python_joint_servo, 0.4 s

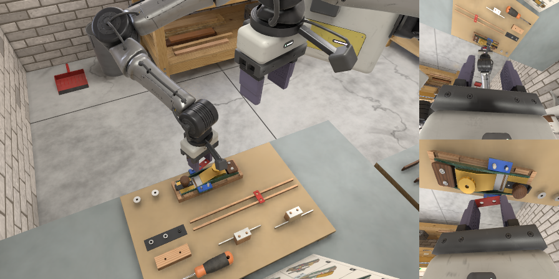R joints 68 44 -103 119 62 -75 6, 383 -169 115, 0 0 -100, 97 -25 0, 41. L joints 118 17 -95 101 116 -88 -29, 439 -2 502, 0 0 -100, 93 -36 0, 52. Torso joints 464. Base. Camera 807 115 808, -56 -33 -76, -52 86 0
right.servo_j([1.190, 0.762, -1.790, 2.083, 1.076, -1.303, 0.103])
right.gripper.move(0.041)
left.servo_j([2.056, 0.305, -1.664, 1.764, 2.033, -1.544, -0.509])
left.gripper.move(0.052)
torso.move(0.464)
base.move(0.000, 0.000, 0.000)

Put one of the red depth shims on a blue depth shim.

right.servo_j([1.105, 0.819, -1.765, 2.054, 1.015, -1.271, 0.388])
right.gripper.move(0.037)
left.servo_j([2.057, 0.304, -1.664, 1.762, 2.034, -1.545, -0.510])
